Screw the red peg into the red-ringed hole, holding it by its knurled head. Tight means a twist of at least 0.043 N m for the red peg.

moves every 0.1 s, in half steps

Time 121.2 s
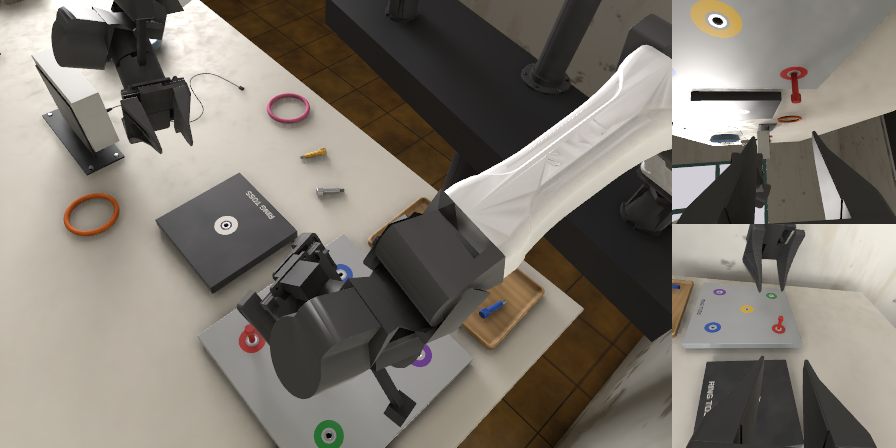C554 R459610354541536417416481450036 L492625305434559547442501418050

L559442499
L547452501
L530466501503502500500
L517478503501502501500
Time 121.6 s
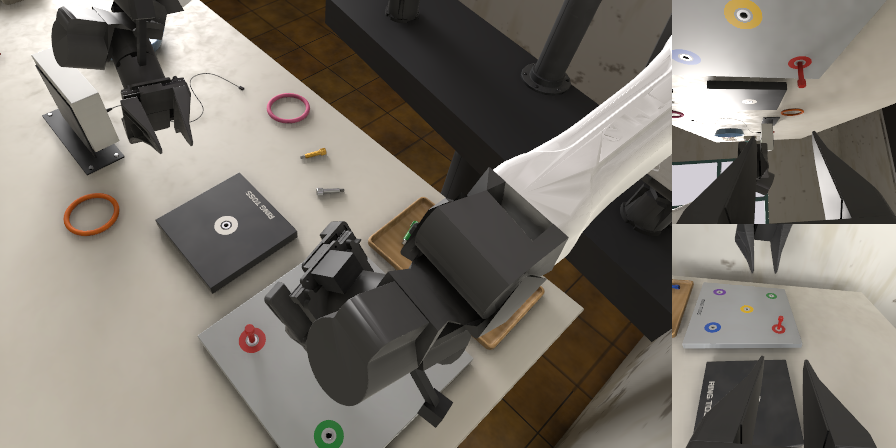C554 R459610354541536417416481450036 L498619304435559547442502418050

L506484503
hold
hold
hold
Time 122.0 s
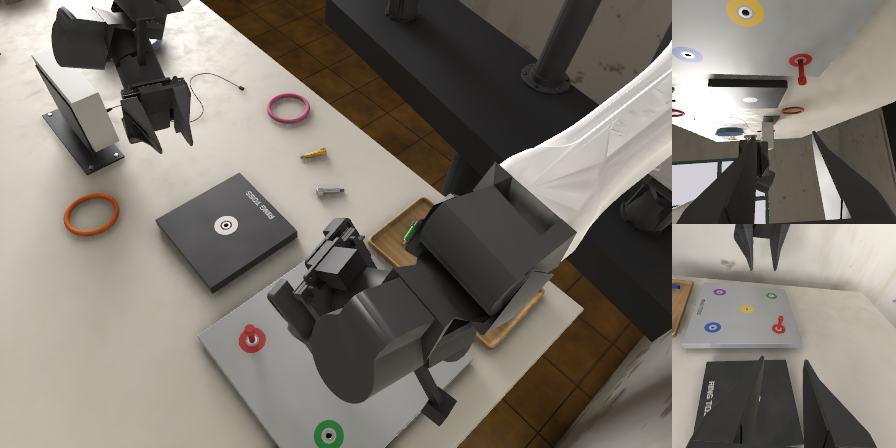C554 R459610354541536417416481450036 L498618304435559547442502418050

hold
hold
hold
hold
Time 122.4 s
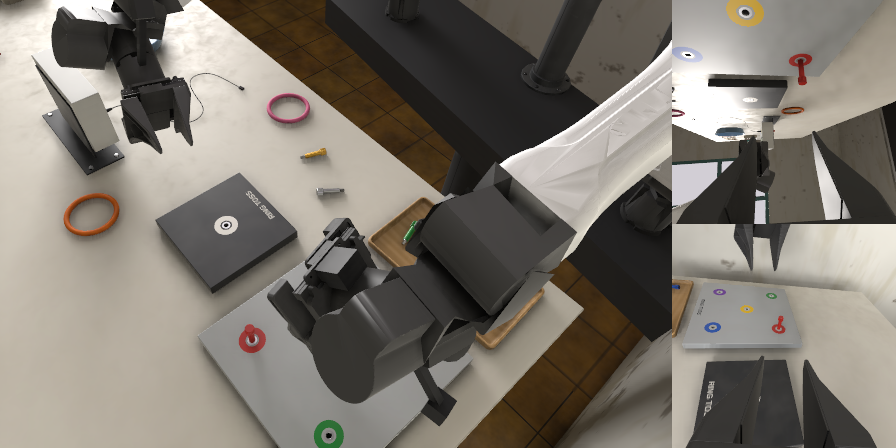C554 R459610354541536417416481450036 L498618304435559547442502418050

done
